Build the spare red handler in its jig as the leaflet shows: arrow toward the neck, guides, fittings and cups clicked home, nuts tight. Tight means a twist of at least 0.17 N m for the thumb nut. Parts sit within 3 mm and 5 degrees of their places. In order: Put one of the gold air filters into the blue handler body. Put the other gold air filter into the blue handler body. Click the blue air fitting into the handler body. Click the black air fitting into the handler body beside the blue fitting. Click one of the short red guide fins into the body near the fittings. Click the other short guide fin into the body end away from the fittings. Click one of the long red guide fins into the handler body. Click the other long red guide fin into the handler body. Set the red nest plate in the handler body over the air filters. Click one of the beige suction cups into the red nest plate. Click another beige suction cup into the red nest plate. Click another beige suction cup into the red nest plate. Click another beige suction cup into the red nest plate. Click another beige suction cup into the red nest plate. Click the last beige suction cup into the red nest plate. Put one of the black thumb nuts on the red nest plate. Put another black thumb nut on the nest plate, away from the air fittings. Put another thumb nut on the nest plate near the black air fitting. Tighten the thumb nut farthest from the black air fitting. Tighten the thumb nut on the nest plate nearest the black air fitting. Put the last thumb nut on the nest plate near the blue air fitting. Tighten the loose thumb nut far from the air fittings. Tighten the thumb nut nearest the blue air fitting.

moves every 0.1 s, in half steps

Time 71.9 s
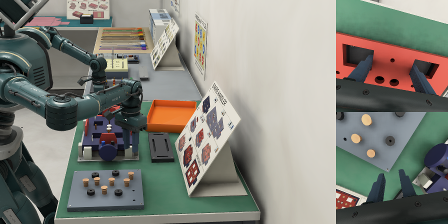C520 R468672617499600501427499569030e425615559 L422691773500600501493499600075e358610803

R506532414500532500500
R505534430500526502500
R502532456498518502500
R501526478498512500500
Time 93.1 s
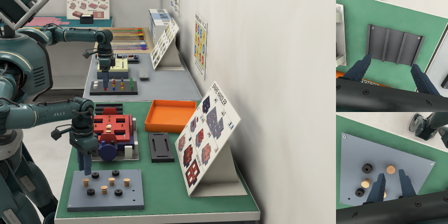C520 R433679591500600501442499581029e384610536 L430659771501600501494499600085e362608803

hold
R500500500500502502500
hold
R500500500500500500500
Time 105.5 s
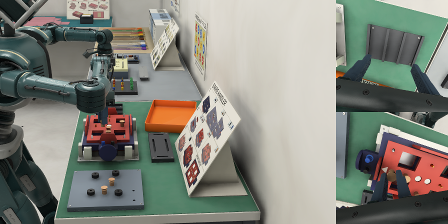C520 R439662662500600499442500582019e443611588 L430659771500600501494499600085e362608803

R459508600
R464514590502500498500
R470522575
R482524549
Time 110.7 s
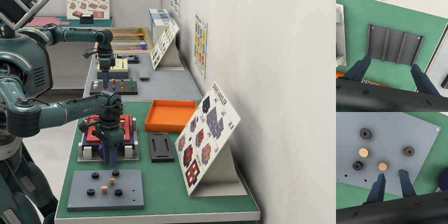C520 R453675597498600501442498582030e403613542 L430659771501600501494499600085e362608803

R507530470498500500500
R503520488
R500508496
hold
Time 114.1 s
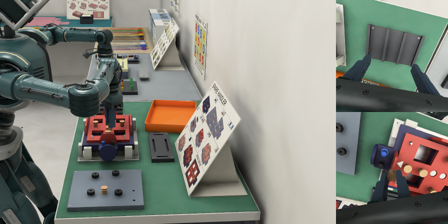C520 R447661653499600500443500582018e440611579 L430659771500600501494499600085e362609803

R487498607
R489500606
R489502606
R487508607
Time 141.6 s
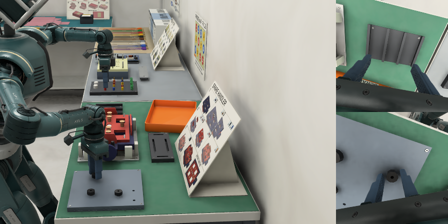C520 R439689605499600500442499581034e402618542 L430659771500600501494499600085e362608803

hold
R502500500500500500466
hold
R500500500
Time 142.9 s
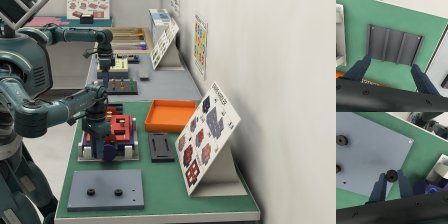C520 R440672614499600501434499575024e410615546 L430659771501600501494499600085e362608803

R515462603500478500500
R515470605500478500500
R515476609500478500500e586494592
R515480609500480500500e575490596
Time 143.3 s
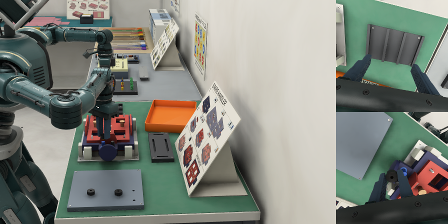C520 R444665637499600500423499563024e430614564 L430659771500600501494499600085e362608803

R515484609502480500500
R515486609502478500500
R517490609502478500500
R517492611500478498500
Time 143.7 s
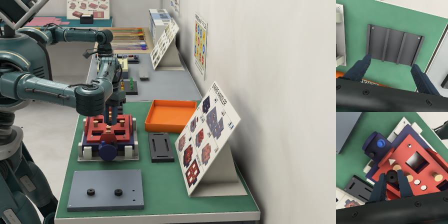C520 R447662661498600500413499550024e442613587 L430659771500600501494499600085e362608803

R515496609500478498500
R515498609502478500500
R517500609502478500500e509490605
R517504609502478498500
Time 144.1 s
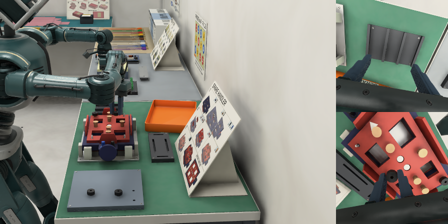C520 R451661685498600499406499535024e447612611 L430659771500600501494499600085e362608803

R517510611502478498500
R517514607500480498500
R515520593500480498500
R512526579502482500500
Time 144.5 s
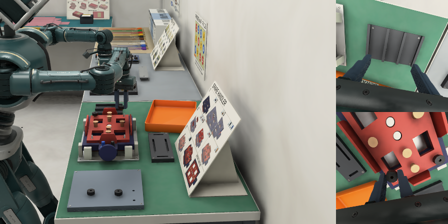C520 R454664708499600499402499520024e443612634 L430659772500600501494499600085e362608803

R510528551502488500500
R509524524502494498500
R506514508
hold
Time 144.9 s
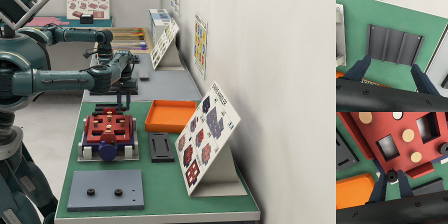C520 R455669715499600500401499514024e440614642 L430659771500600501495499600085e362608803

R500502500500498500500
hold
hold
R502502500
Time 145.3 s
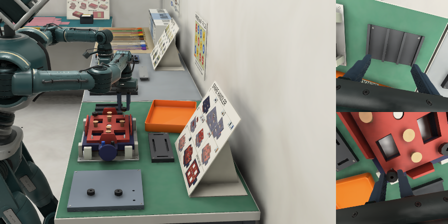C520 R455669715499600500401499513024e440615642 L430659771500600501494499600085e362608803

R502504500
R500510500
R500512500
R500512500
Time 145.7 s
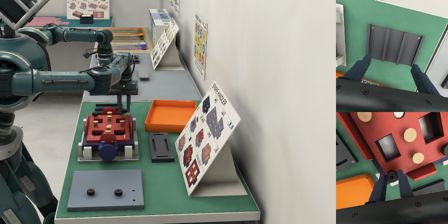C520 R455671715499600500401499513024e440616642 L430659771500600501494499600085e362608803

R500512500
R500514500
R500514500
R500508500
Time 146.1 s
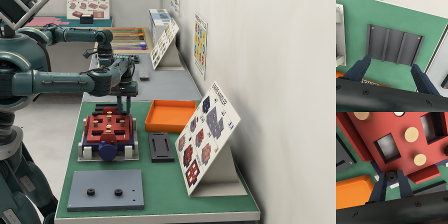C520 R455674715499600500401499513024e440617642 L430659771500600501494499600085e362608803

hold
hold
R500502498500546500500e502494500
R500502498500592500500
R500502498498608500500
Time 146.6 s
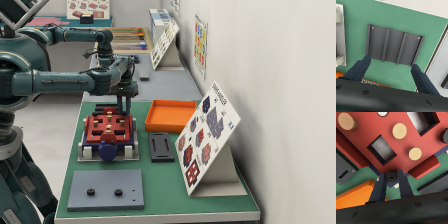C520 R455674715499600500411499545024e440617642 L430659771500600501494499600085e362608803

R500502500498610500500
R500502500500608500500
R500502500500608498500e500502500
R500502500500610500500
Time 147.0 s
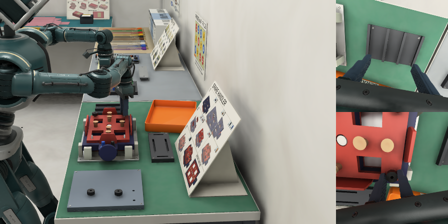C520 R455674715499600500471500596024e440618642 L430659771501600501494499600085e362608803

R500502500500604500500
R500502500500564500500
hold
hold
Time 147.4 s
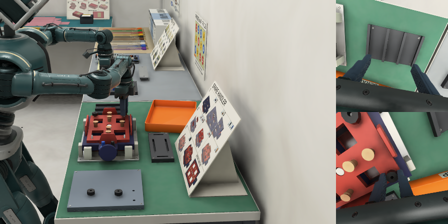C520 R455674715499600500520500598024e440619642 L430659771501600501494499600085e362608803

hold
R500502500500500500514
R500502500500500500508
hold
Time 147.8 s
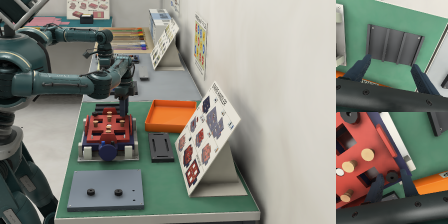C520 R455674715499600500521500598032e440619642 L430659771500600501494499600085e362608803

hold
R500492500
R500478500
R501468486500494500500
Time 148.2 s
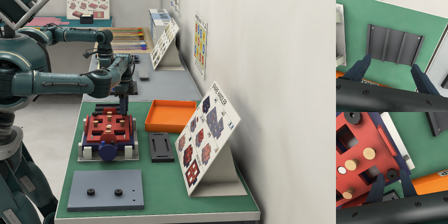C520 R455671715499600500520500598032e440618642 L430659771500600501494499600085e362608803

R500464458500486500500
R504470428500476500505e528480427
R505478404500470500500e527488401
R505486390498468500500e521494393
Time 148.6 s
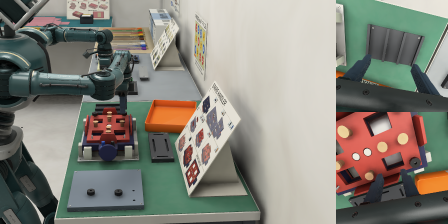C520 R456665698500600500502500600037e445615627 L430659771501600501494500600085e362608803

R505492388498466500497
R506496386500464500500
R505498388500466502500
R506500386498466502500
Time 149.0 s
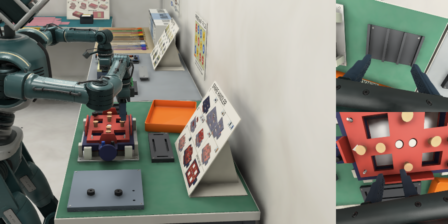C520 R457664674500600500476500597034e446616603 L430659771501600501494500600085e362609803

R506502386498466502500
R504504388498466500500
R504504386500464500500e461494396
R506506388500466502500
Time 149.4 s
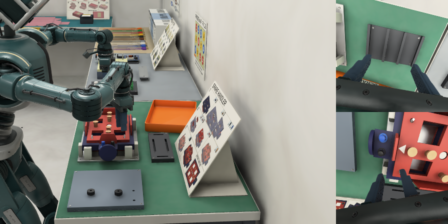C520 R458665649500600501451499587034e439616579 L430659771501600500494500600085e362608803

R505508390498466502500
R506508388498466500500
R506508388498466500500
R506510388498466500500
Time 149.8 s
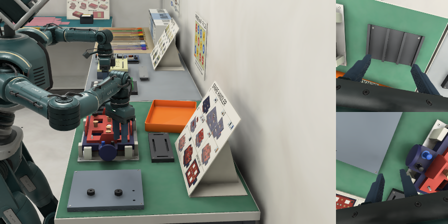C520 R459666625500600500431500572034e427615560 L430659771501600501494500600085e362608803

R505514390500466502500
R506514388500466502500
R505516390498466500500e432486449
R503520390498466500500
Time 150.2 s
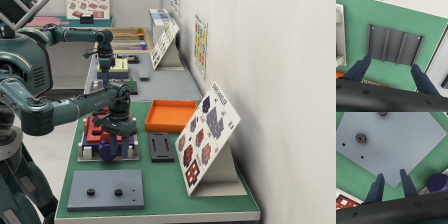C520 R460670601499600500415499553034e411614547 L430659771500600501494499600085e362609803

R503522390500466500500
R503528398500466500500
R504532412500470500500
R503532436498478502500
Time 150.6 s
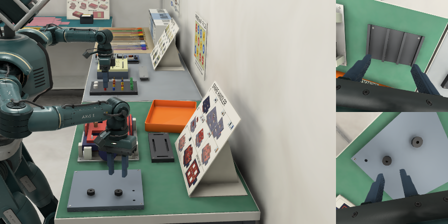C520 R460676580499600501405499532034e399613540 L430659771501600501494499600085e362609803

R502528462498484500500
R501520484500490500500
hold
R500504500
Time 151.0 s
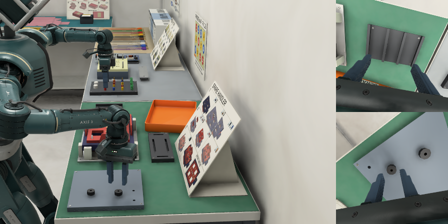C520 R460680576499600501403499526034e397614539 L430659771500600501494499600085e362609803

hold
hold
R500508502
R502520502498498498500
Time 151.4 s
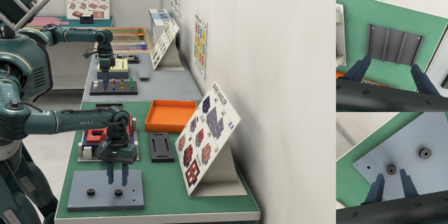C520 R461681577499600500403499526034e397614540 L430659771500600501494499600085e362609803

R502532500
R502538500
R502532500
R502520502
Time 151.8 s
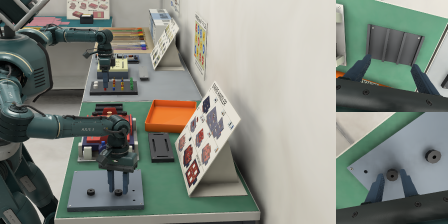C520 R461688577499600500403500525034e398616540 L430659771500600501494499600085e362609803

R500510500
R500504500
R500502500
R500500500500500500466
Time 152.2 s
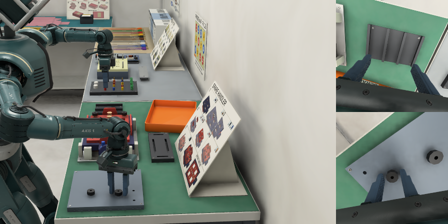C520 R461689577500600500403500525034e399616540 L430659771500600501494499600085e362609803

R500500500
hold
hold
hold
hold
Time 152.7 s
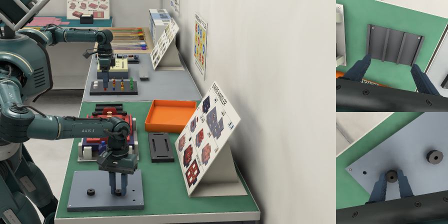C520 R461689577499600500403500525023e399616540 L430659771500600501494499600085e362609803

R500476500 L499492488500498500460
R500452504500498500500 L497486472500498500460
R499444522500486500500 L495486442500496500460
R498446546500474500500e518486507 L492492418500494500460e544496498
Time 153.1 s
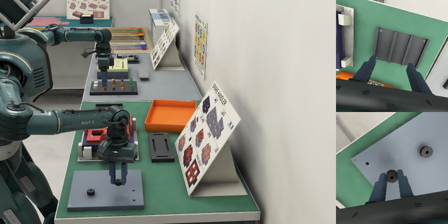C520 R461679580500600500402500518023e398615540 L429656762501600501492499600061e365609803

R499452566500466502500 L491498399500494500500e560498493
R500462576500464502500 L491504395498494500500e573500488
R500472582500462500500 L489510391498494502500e583502482
R498474586500462500500 L489514391498494500500
